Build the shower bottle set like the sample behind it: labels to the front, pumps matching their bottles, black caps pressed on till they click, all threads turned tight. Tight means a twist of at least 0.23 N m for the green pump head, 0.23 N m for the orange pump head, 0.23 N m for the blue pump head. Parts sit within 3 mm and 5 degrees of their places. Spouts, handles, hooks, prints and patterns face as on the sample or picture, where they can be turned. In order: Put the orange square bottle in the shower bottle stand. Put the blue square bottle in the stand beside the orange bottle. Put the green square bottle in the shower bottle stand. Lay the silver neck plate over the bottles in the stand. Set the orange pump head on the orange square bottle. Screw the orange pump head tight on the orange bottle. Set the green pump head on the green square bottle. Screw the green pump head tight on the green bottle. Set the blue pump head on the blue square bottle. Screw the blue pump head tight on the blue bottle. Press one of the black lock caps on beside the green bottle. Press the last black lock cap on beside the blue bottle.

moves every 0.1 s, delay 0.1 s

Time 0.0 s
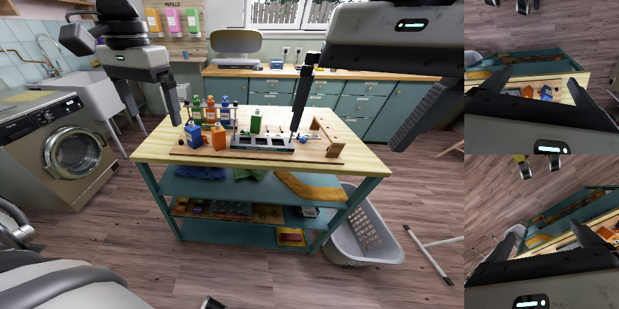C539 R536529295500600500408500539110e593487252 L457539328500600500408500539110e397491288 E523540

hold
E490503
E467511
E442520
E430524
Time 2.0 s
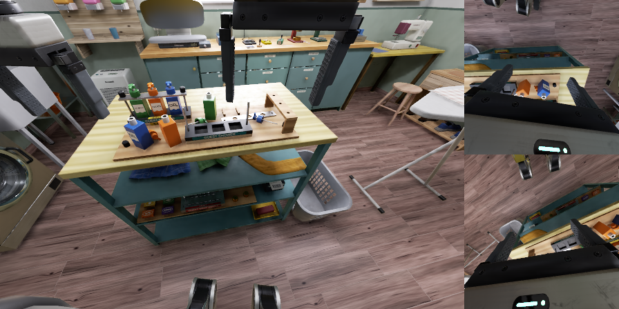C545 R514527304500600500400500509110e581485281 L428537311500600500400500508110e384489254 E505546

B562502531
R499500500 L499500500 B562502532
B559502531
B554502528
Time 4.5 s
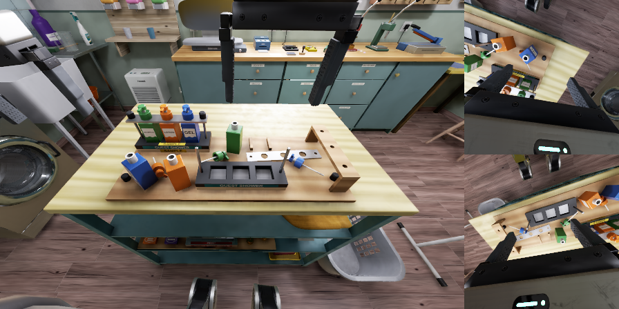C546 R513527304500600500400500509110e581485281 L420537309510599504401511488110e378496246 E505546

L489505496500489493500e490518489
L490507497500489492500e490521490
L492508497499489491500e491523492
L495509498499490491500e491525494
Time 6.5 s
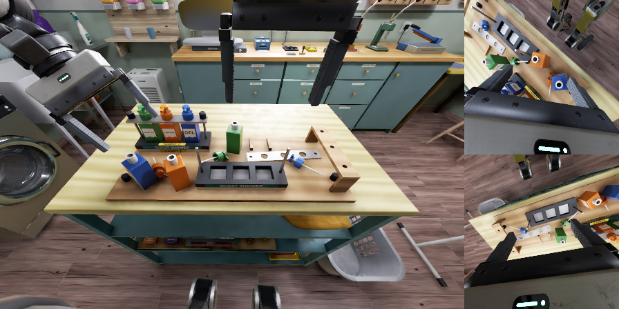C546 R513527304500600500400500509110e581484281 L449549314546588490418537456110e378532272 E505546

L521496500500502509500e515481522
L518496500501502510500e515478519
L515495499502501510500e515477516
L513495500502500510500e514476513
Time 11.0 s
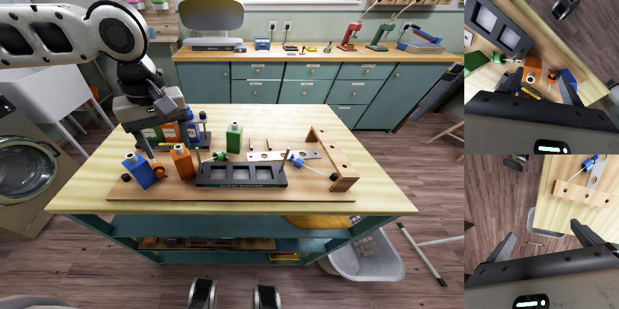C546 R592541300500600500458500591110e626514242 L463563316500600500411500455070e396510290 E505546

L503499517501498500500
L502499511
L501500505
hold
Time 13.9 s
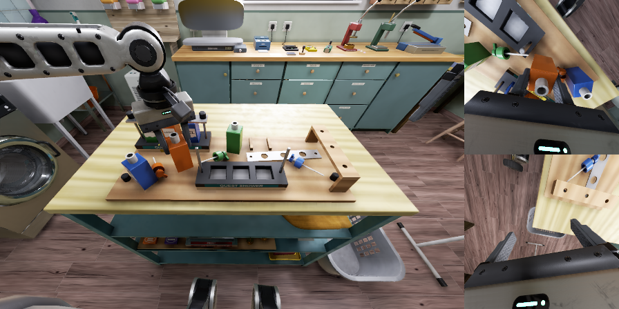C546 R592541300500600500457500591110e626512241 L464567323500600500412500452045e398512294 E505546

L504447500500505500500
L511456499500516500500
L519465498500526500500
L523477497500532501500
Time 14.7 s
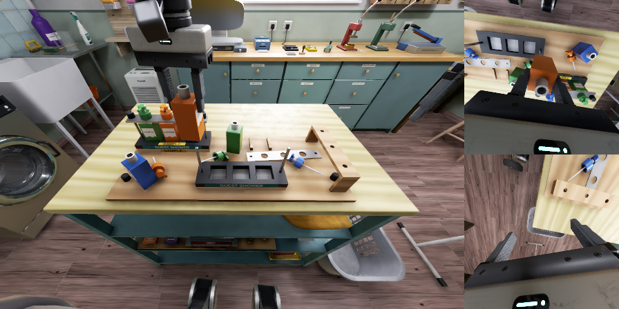C546 R592541300500600500457500590110e626512242 L479540322500600500403499526045e413500298 E505546

L524498497500534500500e520502510
L524498497500534500500e520501509
L524498498500535500500
L524498498500535499500
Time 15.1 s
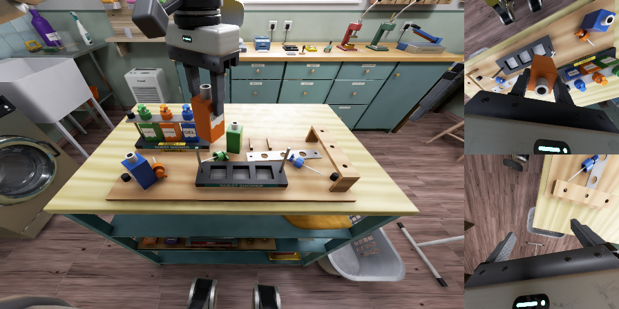C546 R592541300500600500457500590110e626512242 L489540320499600500425499566045e420500301 E505546

L524498497500534499500
L524501496500534500500
L524507497500534500500e521504506
L522519498500532500500
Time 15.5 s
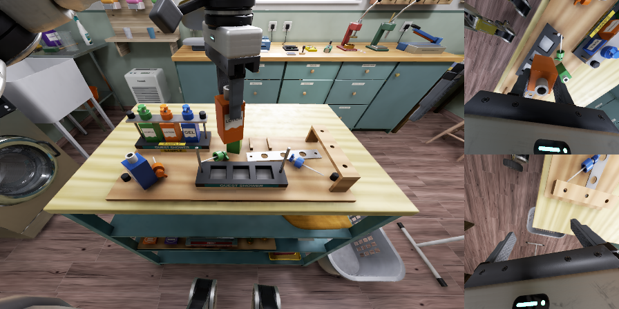C546 R592541300500600500457500591110e626512242 L501541319500600500474500597045e432503306 E505546

L518532498500528500500
L510543498500516500500
L503548499500505500500
L500542500
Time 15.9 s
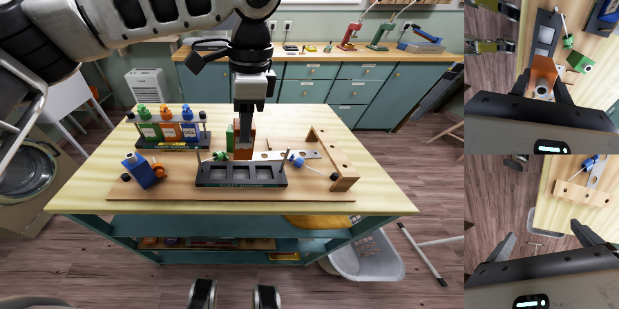C546 R592541300500600500457500590110e626512242 L506556318500600500501500600045e435510308 E505546

L500532500e498514503
L500518500e498506501
L500507499
hold
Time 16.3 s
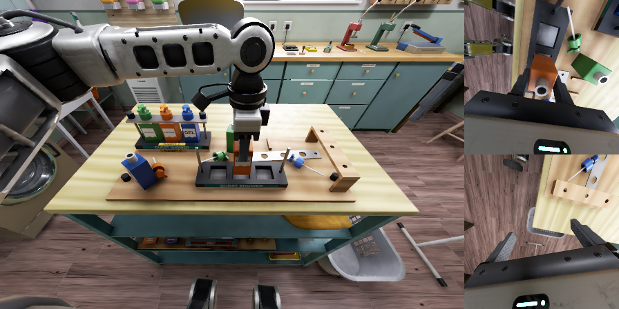C546 R592541300500600500457500590110e626512242 L506568318500600500501500600045e434517310 E505546

L500499500
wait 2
L500506500
L500513500501501500500
L499515500
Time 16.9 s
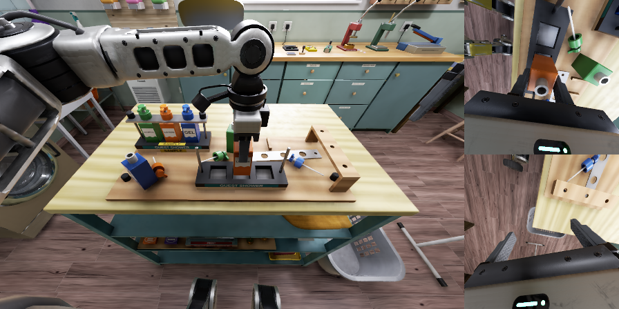C546 R592541300500600500457500591110e626512242 L506570318500600500501500600045e434518310 E505546

L499513499500500500500
L500509500
hold
hold
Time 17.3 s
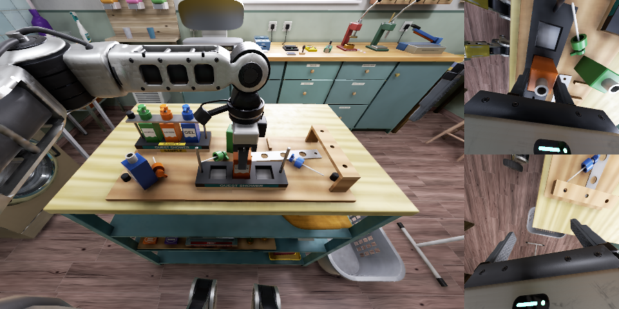C546 R592541300500600500457500591110e626512242 L506575318500600500501500600045e434520311 E505546

hold
hold
L500500500500500500512
hold
hold
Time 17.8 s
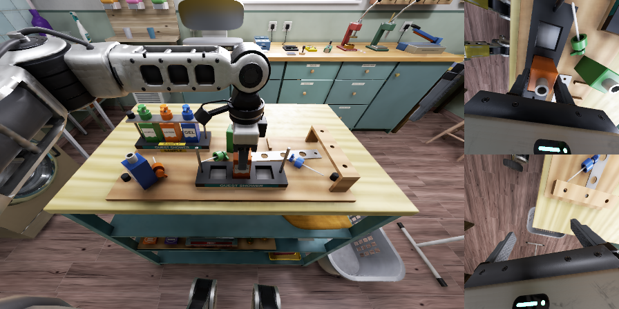C546 R592541300500600500457500590110e626512242 L506575318500600500501500600057e434520311 E505546

hold
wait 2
L499483499
L495466499500501500513
L482462500500505500500
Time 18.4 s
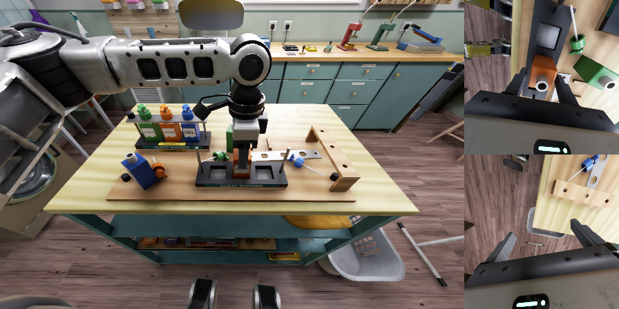C546 R592541300500600500457500591110e626512242 L505568318500600501502499600070e433517310 E505546

L467470499500509500500e469486491
L455482498500512500500e459494488
L450491498499513500500e455501485
L449496498499513500500e455505482
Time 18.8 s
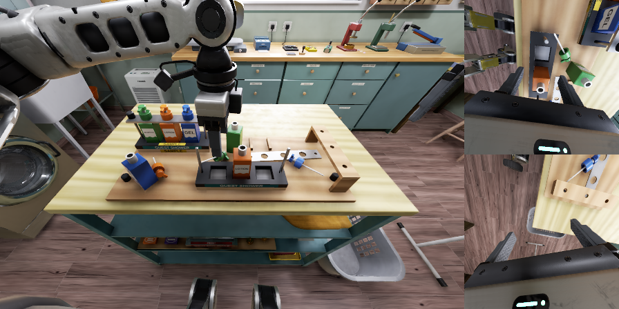C546 R592541300500600500457500591110e626513242 L487559318500600500518500598070e416514305 E505546

L449496498500514500500e455505478
L448497498500514501500
L448496498500514501500
L449496498499514500500
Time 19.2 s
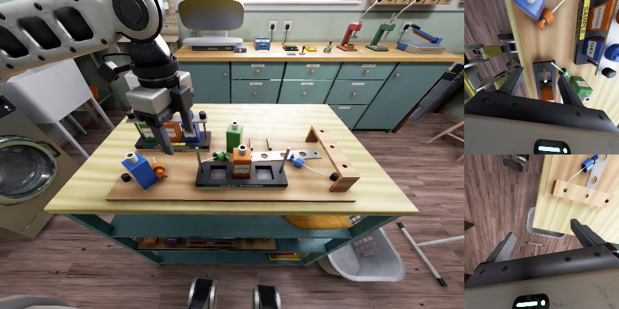C546 R592541300500600500457500590110e626513242 L467557317500600501536499593070e401516297 E505546

L449497498499513500500
L449497498500513501500
L452500498500513501500
L466511499500510500500
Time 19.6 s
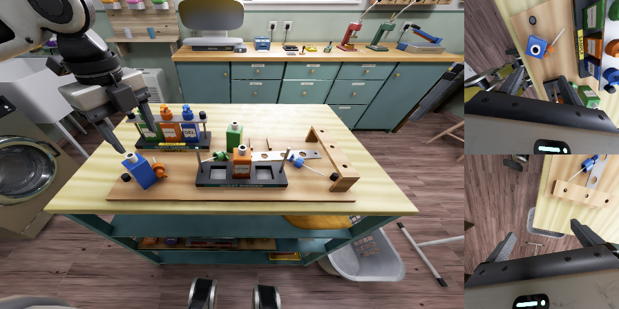C546 R592541300500600500457500591110e626513242 L442556316501600500556500583070e383522280 E505546

L482521500500505500500
L493517500500502501500
L498508500
hold
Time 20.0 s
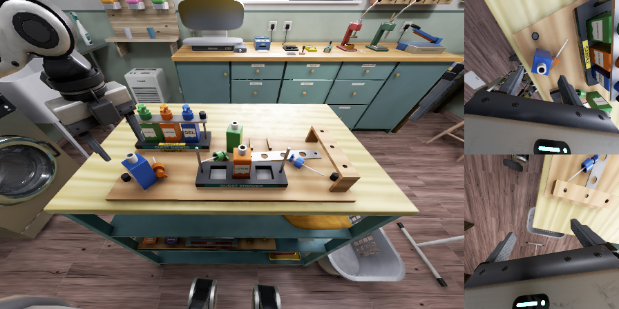C546 R592541300500600500457500591110e626513241 L437562316500600500560500580070e380525275 E505546

hold
hold
L500513500
L500526500e497503495
L499531500e498505496
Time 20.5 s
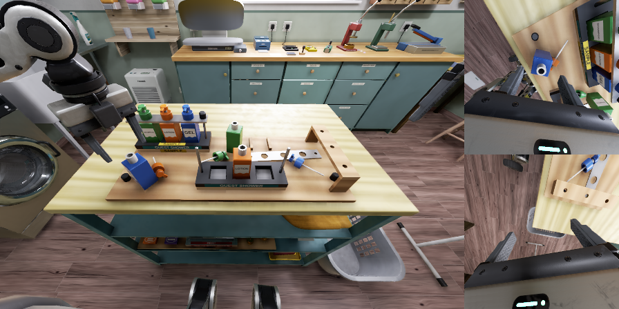C546 R592541300500600500457500590110e626513242 L437567316500600500560500580070e379526274 E505546

L500528500
L500522500
L500515500
L500508500
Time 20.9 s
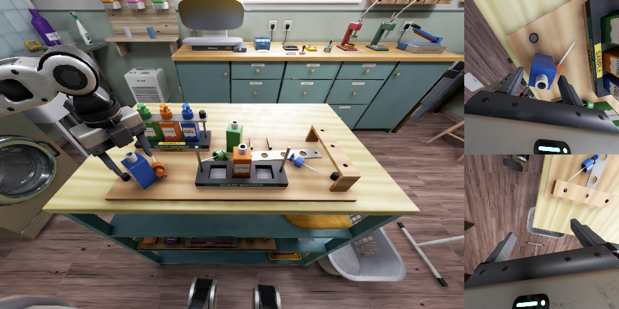C546 R592540300500600500457500590110e626512242 L437577316500600500560500580070e379528274 E505546

hold
hold
L500500500500500500471
hold
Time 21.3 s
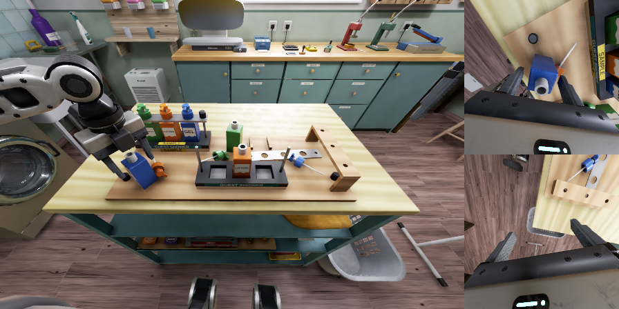C546 R592540300500600500457500590110e626512242 L437578316500600500560500580070e379528273 E505546

hold
hold
hold
L500500500500501500495
hold
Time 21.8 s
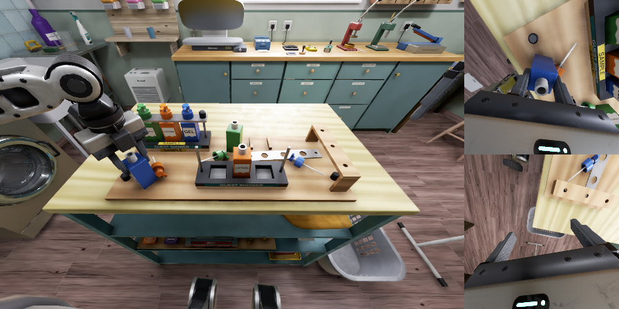C546 R592541300500600500457500590110e626512242 L437578316500600500560500580045e379528273 E505546

hold
L498489499
L496477498
L497466498
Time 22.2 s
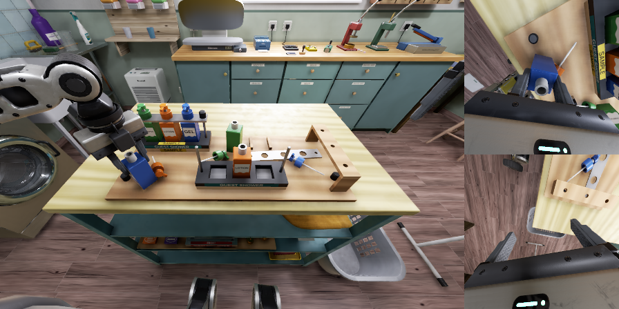C546 R592541300500600500457500591110e626512242 L436575315500600500561500579045e378527273 E505546

L499459499
L500452500500499500500
L504449500
L516453500500497500500e514478518
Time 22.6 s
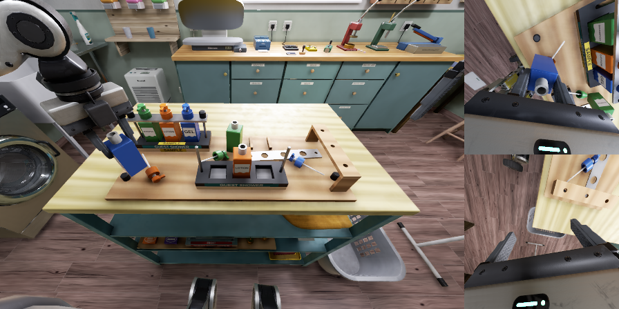C546 R592541300500600500457500591110e626512242 L436556315500600500560500580045e380522275 E505546

L530461501500494500500e520473523
L543476502500491500500e527472527
L551489502500489500500e532476529
L554495502500488500500
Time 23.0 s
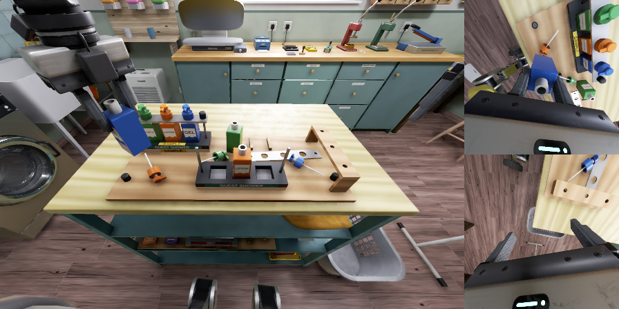C546 R592541300500600500457500591110e626512242 L451543316500600500552500586045e392511287 E505546

L554496503500488500500
L554496502500488499500
L554496502501489499500
L554496502501489500500e545484518
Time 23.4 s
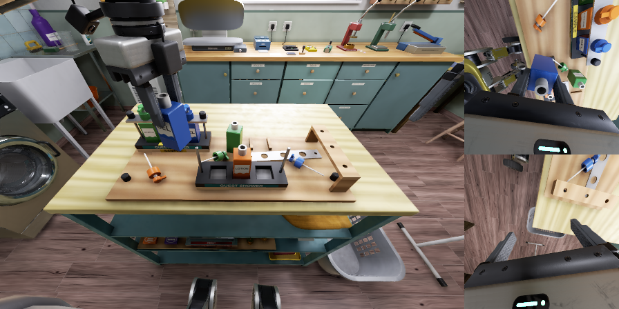C546 R592541300500600500457500591110e626512241 L471542316500600500537500593045e405506296 E505546

L554496502500488500500e548484514
L554495502500488499500e549487511
L553496503500489499500e550490508
L553497503501489500500e551492505
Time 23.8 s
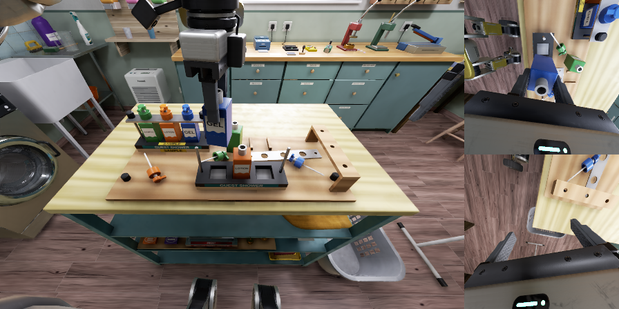C546 R592541300500600500457500591110e626512242 L498540317500600500518500598045e432499304 E505546

L552502502501489500500e550496503
L544517502500491499500e540504503
L533533502500493499500
L517545502
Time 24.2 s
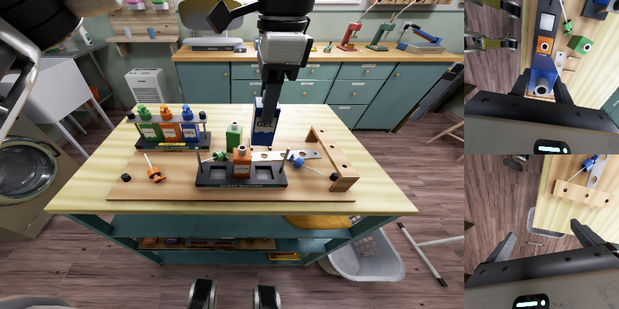C546 R592541300500600500457500591110e626513242 L519545318500600500503500600045e450500305 E505546

L505550501500499500500
L499545500
L499534500
L500519500
